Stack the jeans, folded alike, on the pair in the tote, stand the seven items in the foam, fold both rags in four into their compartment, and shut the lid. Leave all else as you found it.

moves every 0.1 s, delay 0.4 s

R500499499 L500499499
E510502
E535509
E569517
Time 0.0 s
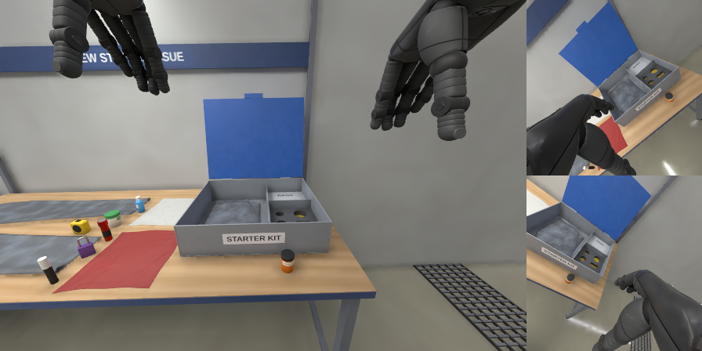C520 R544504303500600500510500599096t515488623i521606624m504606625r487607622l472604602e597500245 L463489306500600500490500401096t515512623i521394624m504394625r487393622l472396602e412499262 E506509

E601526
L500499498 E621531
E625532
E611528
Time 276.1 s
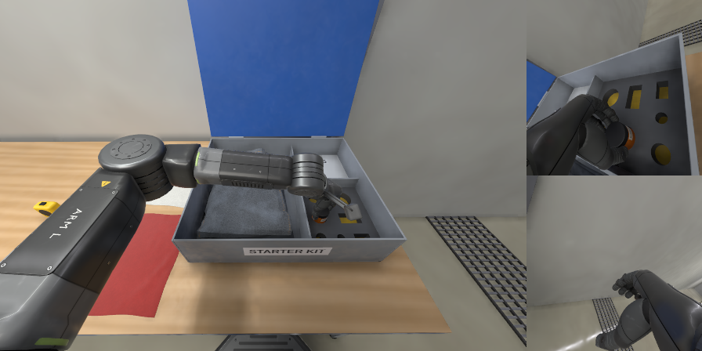C545 R633548317520595524562469572078t515500624i521593626m504593625r487593622l473592608e639550227 L545608324500600500421500438043t515483624i521425625m504425625r488432622l473430609e446552309 E500538

hold
hold
hold
L499492499
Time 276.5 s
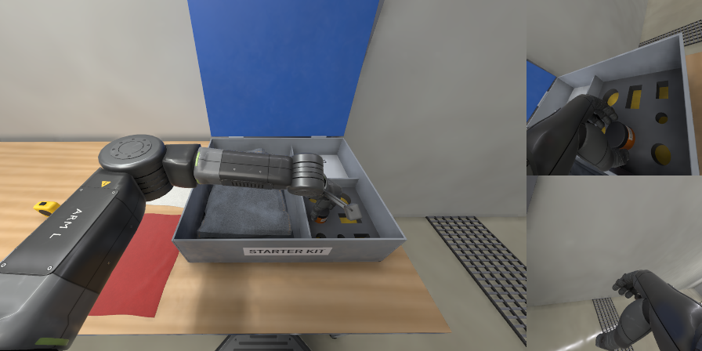C545 R633548317520595524562469572078t515500624i521593626m504593625r487593622l473592608e639550227 L545608324500600500421500438052t515487624i521420626m504420625r488420622l473417609e446552309 E500538

L499484499
L499475499
L498469499t500499500r500502500l500502500
L495461501500498500500t500494500i500503500m500502500
L490456503500495500500t500498500i500501500e495473497
L482454506500493500500t500493500i500504500
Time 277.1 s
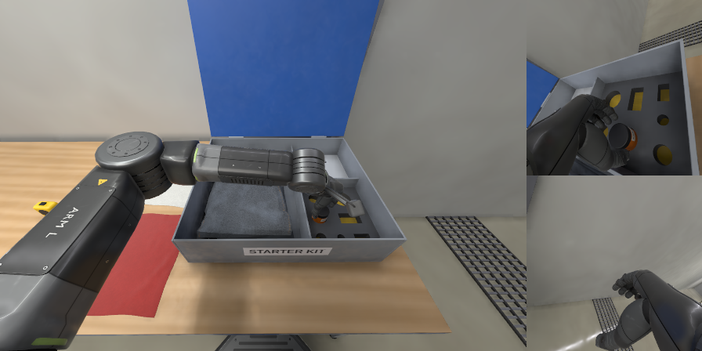C545 R633548317520595524562469572078t515500624i521593626m504593625r487593622l473592608e639550227 L545604324500600500422500438052t515487624i521420626m504420625r488419622l473417609e446551309 E500538

L475458507500493500500t500501500i500500499
L470469509499492500500i500499500
L469481509500491500500i500498500
L467490509500490500500
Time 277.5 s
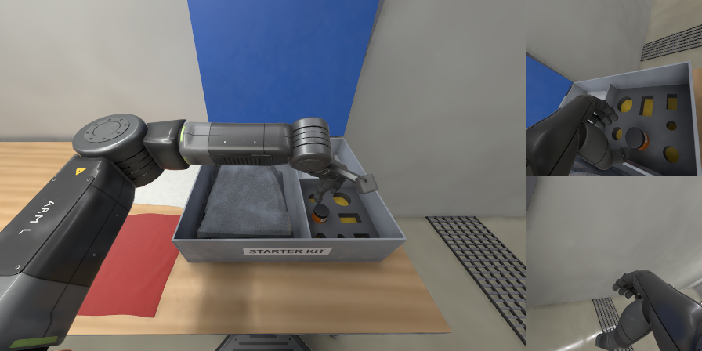C545 R633548317520595524562469572078t515500624i521593626m504593625r487593622l473592608e639550227 L543590325500600500424500436047t515484625i521422626m504421625r488421622l473419609e444543308 E500538

L465493508500489500500e474492494
L463494508500489500500
L460494508500489500500
L458495508500489500500
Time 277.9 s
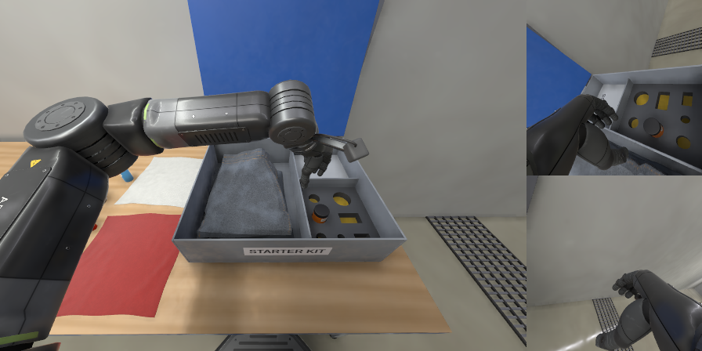C545 R633547317520595524562469572078t515500624i521593626m504593625r487593622l473592608e639550227 L533577328500600500431500427048t515484625i521421625m504422625r488421622l473419609e436536307 E500538

L456496509500489500500
L455496509500488500500
L454496509500488501500e469497486
L453496509500489501500e468498484
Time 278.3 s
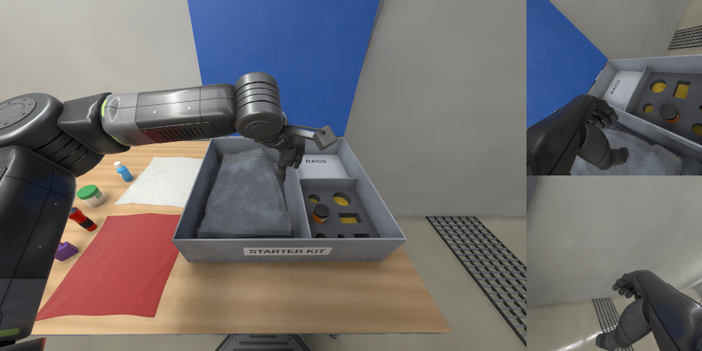C545 R633547317520595524562469572078t515500624i521593626m504593625r487593622l473592608e639550227 L516575333501600500445501416048t515485625i521421625m504422625r488421622l473419609e424534304 E500538

L452497509500489500500e470499483
L450498509499489500500
L450497509499489500500
L450497510500489500500
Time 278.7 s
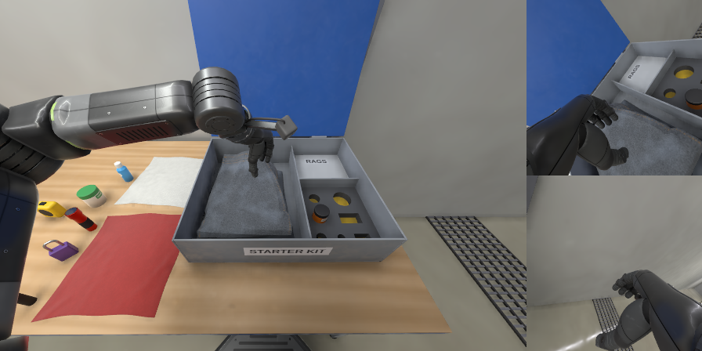C545 R634547317520595524562469572078t515500624i521593626m504593625r487593622l473592608e639550226 L500574336501600501458501409048t515485625i521421625m504422625r488421622l473419609e411534299 E500538

L451498510500489501500
L450499510500488501500
L451499510500488500500e478503480
L453499510500489500500e480502480
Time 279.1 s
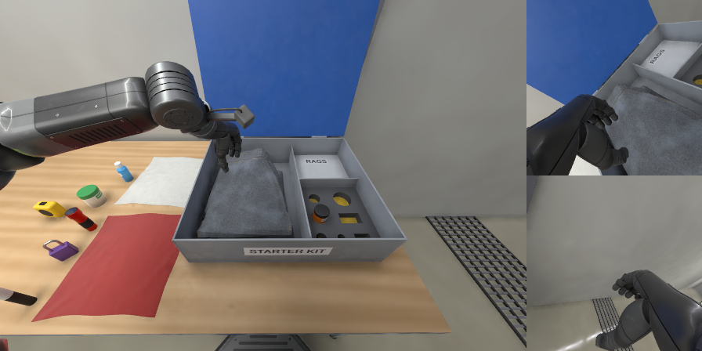C545 R634547317520595524562469572078t515500624i521593626m504593625r487593622l473592608e639550226 L478572341501600500474500403048t515485625i521421625m504422625r488421622l473419609e398535291 E500538

L453498510500489500500
L454499511500489500500
L455500512500490500500
L454501513500491501500
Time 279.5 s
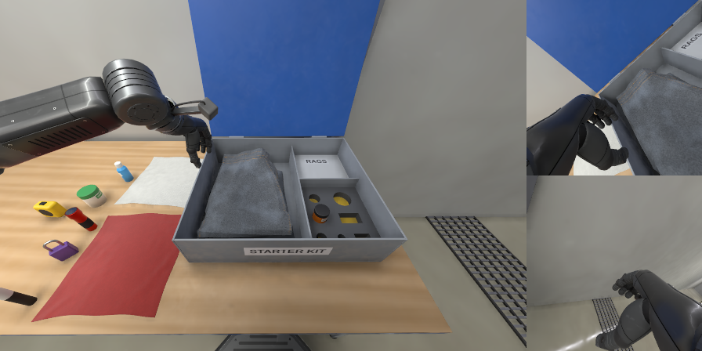C545 R634547317520595524562469572078t515500624i521593626m504593625r487593622l473592608e639550226 L461572344500600500489500401048t515485625i521421625m504422625r488421622l473419609e388537283 E500538

L453501514500491501500
L453501515500491500500e491502488
L453502516501491500500
L453503516501491500500
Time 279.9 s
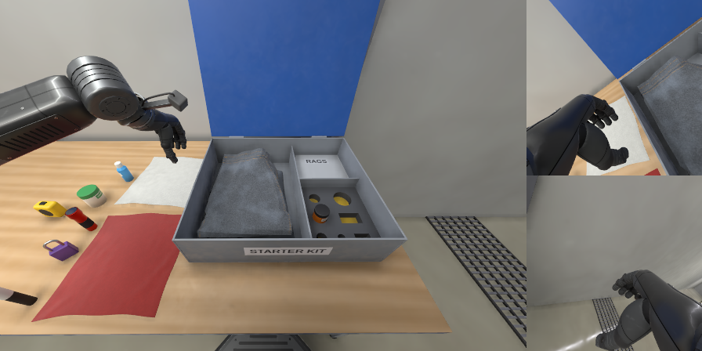C545 R634547317520595524562469572078t515500624i521593626m504593625r487593622l473592608e639550226 L440572350501600500505500400048t515485625i521421625m504422625r488421622l473419609e382539276 E500538

L454504516500491500500
L453504517500491500500
L455505517500491501500
L455506517501491501500e500502501
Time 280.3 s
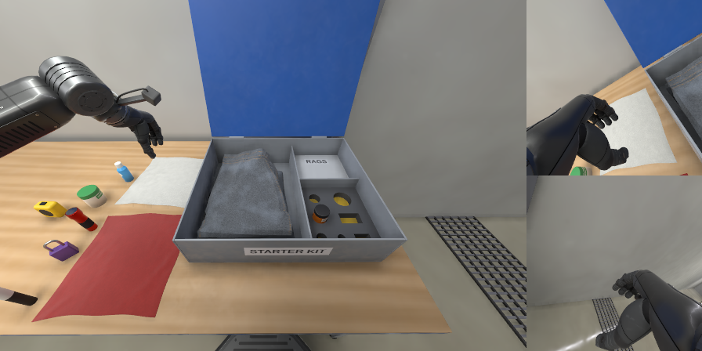C545 R634547317520595524562469572078t515500624i521593626m504593625r487593622l473592608e639550226 L423573356500600500516500401048t515485625i521421625m504422625r488421622l473419609e378541271 E500538

L456506517501491500500e501500502
L458507516501491500500e502500503
L460508516500491500500
L461509515500491501500
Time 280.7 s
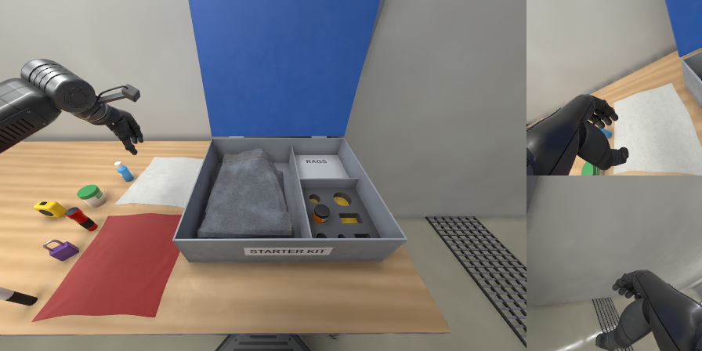C545 R634547317520595524562469572078t515500624i521593626m504593625r487593622l473592608e639550226 L402575363500600500530500405048t515485625i521421625m504422625r488421622l473419609e377544270 E500538

L463510514500491501500
L466510514501491501500
L468512512501491500500
L471517511501493500500
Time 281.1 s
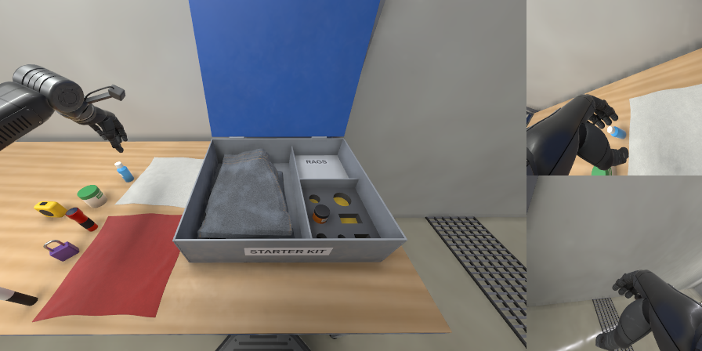C545 R634548317520595524562469572078t515500624i521593626m504593625r487593622l473592608e639550226 L387578370501600500541500409048t515485625i521421625m504422625r488421622l473419609e378544272 E500538

L473523509500495500500
L479528508500497501500
L483529506500497501500
L488524504
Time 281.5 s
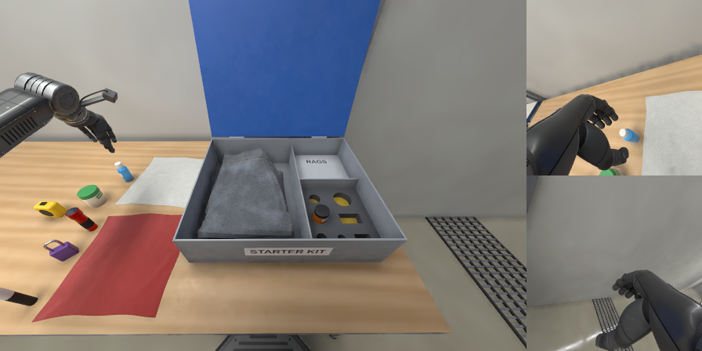C545 R634548317520595524562469572078t515500624i521593626m504593625r487593622l473592608e639550226 L371584376500600500553500415048t515485625i521421625m504422625r488421622l473419609e381546276 E500538

L492515502501499500500
L496507500501499500500
hold
hold
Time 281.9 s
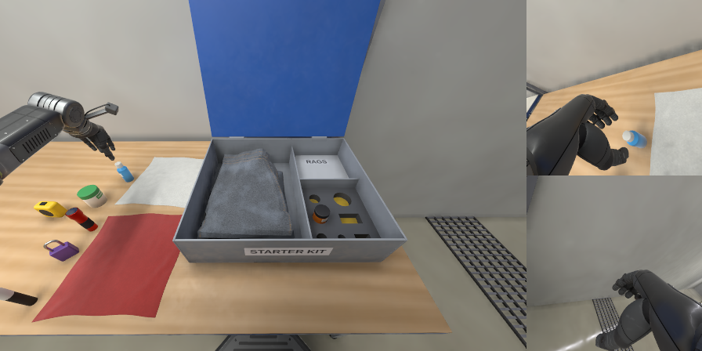C545 R634548317520595524562469572078t515500624i521593626m504593625r487593622l473592608e640550226 L363596379500600500557500418048t515485625i521421625m504422625r488421622l473419609e384550280 E500538

hold
hold
hold
L500498500
L501498500
